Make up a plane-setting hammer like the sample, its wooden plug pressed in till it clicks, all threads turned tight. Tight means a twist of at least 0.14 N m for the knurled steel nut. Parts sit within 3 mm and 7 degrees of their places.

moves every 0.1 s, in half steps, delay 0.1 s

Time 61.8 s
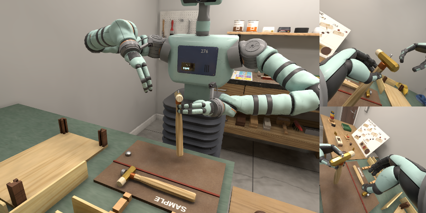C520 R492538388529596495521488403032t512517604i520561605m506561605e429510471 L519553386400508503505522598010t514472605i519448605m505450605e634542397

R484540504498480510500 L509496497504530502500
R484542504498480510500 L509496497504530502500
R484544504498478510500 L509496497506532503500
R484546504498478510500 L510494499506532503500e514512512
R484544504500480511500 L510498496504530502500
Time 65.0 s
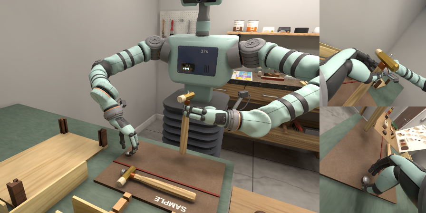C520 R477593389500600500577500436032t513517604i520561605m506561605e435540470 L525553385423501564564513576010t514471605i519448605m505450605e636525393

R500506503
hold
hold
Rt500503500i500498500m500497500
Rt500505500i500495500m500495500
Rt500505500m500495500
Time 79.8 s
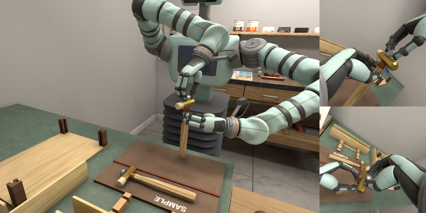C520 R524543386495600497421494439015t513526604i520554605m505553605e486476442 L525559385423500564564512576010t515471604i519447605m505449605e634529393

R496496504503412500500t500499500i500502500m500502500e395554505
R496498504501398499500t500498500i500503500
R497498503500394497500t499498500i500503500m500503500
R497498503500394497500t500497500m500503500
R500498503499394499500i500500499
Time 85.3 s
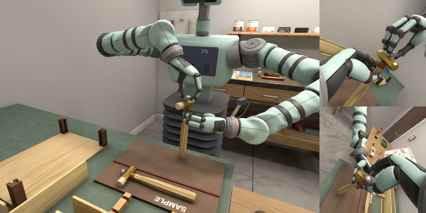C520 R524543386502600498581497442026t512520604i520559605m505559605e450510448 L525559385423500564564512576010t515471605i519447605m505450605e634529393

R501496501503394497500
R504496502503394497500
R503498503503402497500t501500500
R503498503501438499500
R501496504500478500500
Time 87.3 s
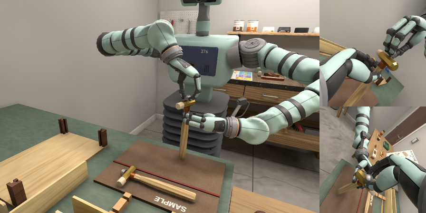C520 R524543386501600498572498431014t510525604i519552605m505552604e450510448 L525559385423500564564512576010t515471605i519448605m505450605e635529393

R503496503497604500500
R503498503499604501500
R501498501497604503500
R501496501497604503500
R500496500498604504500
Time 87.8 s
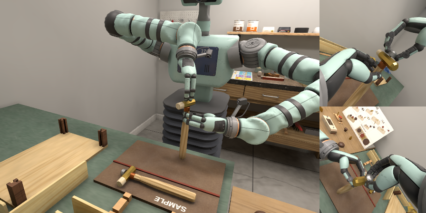C520 R524543386499600497482496402014t511526604i519552605m505552604e460491445 L525559385423500564564512576009t515471605i519448605m505450605e634529393

R499498501498604504500
R500496503498598504500
R500496503498560504500
R500496503498522504500
Rt505511497i499493498
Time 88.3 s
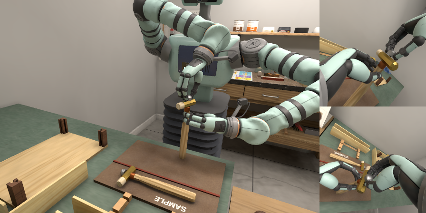C520 R525543386494600498419494441014t511526604i519553605m505552604e487477442 L525559385423500564564512576009t515471605i519447605m505450605e634529393

R496496504500500500500
hold
Rt503508498i499494499m500497499
R501496501500494500500t500503500i500498500m500499500
R501496501500482500500t499499500i500501500m500501500
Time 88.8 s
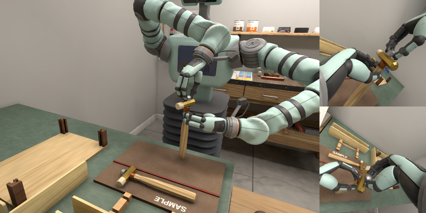C520 R524543386494600498419494441014t512526604i520553605m505552604e488476442 L525559385423500564564512576009t515471605i519447605m505450605e634529393

R497496503501448499500t500499500m500501500
R497498503501414499500t500498500i500502500m500502500e395550505
R496498504500398497500t500498500i500502500m500503500
R496498504500394497500t500497500i500504500m500504500
R499496501500394497500i500503500m500504500
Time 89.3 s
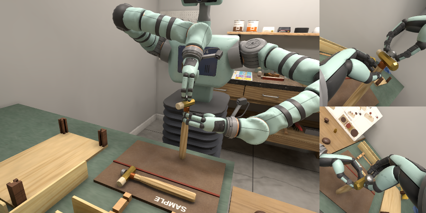C520 R524543386497600497474496403020t512523604i520556605m505556605e468485443 L525559385423500564564512576010t515471605i519447605m505450605e634529393

R501498501501394499500t500498500m500502500
R500498503501394499500t500498500i500501500m500501500
R499498501502394496500t501498500i500501500m500501500
R497498500502394496500
R497498500502394496500
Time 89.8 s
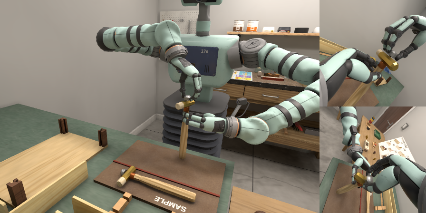C520 R524543386500600498568498427026t512520604i520559605m505559605e450505448 L525559385423500564564512576010t515471605i519447605m505450605e634529393

R499496501502396496500
R501496501503394497500
R503498503503394497500m500500501
R503498503503402497500
R503496503501438499500
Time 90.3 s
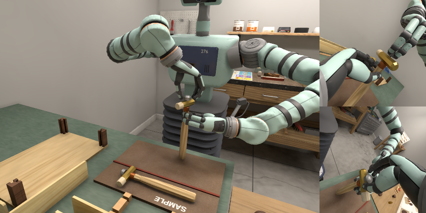C520 R524543386504600502598496517027t513519604i520559605m505560605e462515441 L525559385423500564564512576009t515471605i519447605m505450605e634529393

R503496503500478500500
hold
R497498506
hold
hold
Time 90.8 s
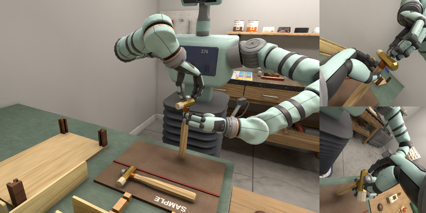C520 R524543386504600503594495535027t513519604i520559605m505559606e470514437 L525559386423500564564512576010t515471605i519447605m505450605e634529393

R498498504t500502500i500497500m500496500
R496500507500502500500t500505500i500495500m500494500
R496500507499504499500i500495500
R496498504499506499500t500504500i500496500m500496500
R497498503500512500500t500501499i500499499m500498499
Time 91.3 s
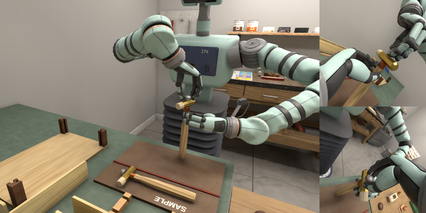C520 R524543387504600502594495533019t513523604i520555605m505554606e468514438 L525559385423500564564512576010t515471605i519447605m505450605e634529393

R500498503500522500500t500506498i500497499m500496498
R500498503500554500500t501511497i499495498m500494497
R498498504499586501500t501512497
R497496506499600501500i499495499m500494498
R497496506499604499500t502511497
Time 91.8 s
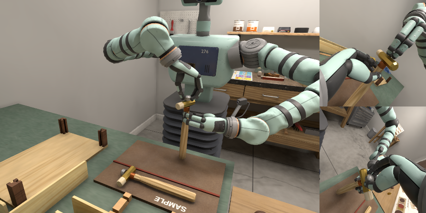C520 R524544386503600500598497483014t512526604i519552604m505553605e457516443 L525559385423500564564512576009t515471605i519447605m505450605e634529393

R500496503499604499500
R501496504497604500500e482446516
R501496504497602500500
R501496501497602500500
R500498500499604501500
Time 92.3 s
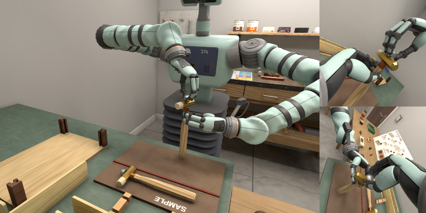C520 R524543387501600496540496408014t513526604i520552605m506553605e449503449 L525559386423500564564512576010t515471605i519447605m505450605e634529393

R500498503499604501500
R500496503499606501500t502509498
R500496503500606503500
R499496501498604504500
R499496501498598504500
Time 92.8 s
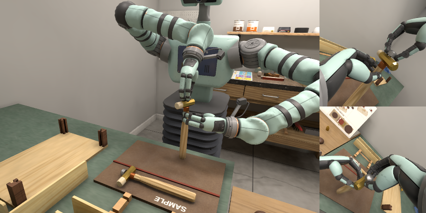C520 R524543387498600497445496416014t511525604i520552605m506553605e470483443 L525559386423500564564512576010t515471605i519447605m505449605e634529393

R497496503498562504500t505508498i499496499m499496499
Rt506507498i499497499
Rt504506498m500498499
Rt502505499i500497499
Rt501503499i500498499m500499499
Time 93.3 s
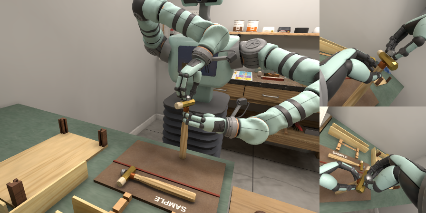C520 R523543387495600498419494442015t513525604i520553605m505552605e486476442 L525559385423500564564512576010t515471604i519447605m505449606e634529393

R503496503500494500500t500501500i500499500m500499500
R503496503500482500500t500499500i499500500m499500500
R498496504500448500500i499501500m500501500
R496498504501414499500t500498500i500502500m500502500
R496498504500398497500t500498500i500502500m500503500
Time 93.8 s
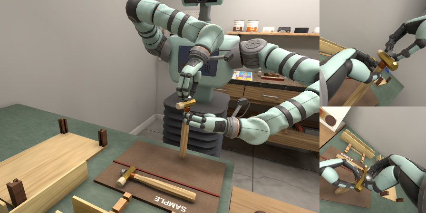C520 R524543387495600497439495421017t513524604i520555606m505553605e480478442 L525559385423500564564512576010t515471604i519447605m505449606e634529393

R497496503500394497500t500495500i500504500m500506500
R497496503501394499500t500497500i500504500m500506500
R500498503501394499500
R500498503500394497500t499499500
R499498501500394497500
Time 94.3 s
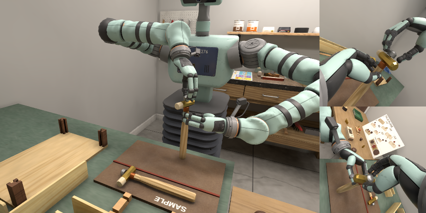C520 R524543387499600497534497406027t513520604i520559606m505560605e453497447 L525559385423500564564512576010t515471604i519447605m505449606e634529393

R497498500500394497500
R497496500502394496500m501499500
R500496500502394496500
R501498501502394496500
R503498503503394497500
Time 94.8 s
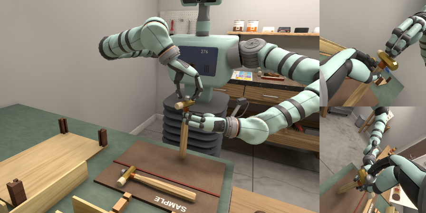C520 R523543386503600499598497478028t512519604i520560606m506559605e453513446 L525559385423500564564512576010t515471604i519447605m505449606e634529393

R503496503501400499500
R503496503499438499500
hold
hold
hold
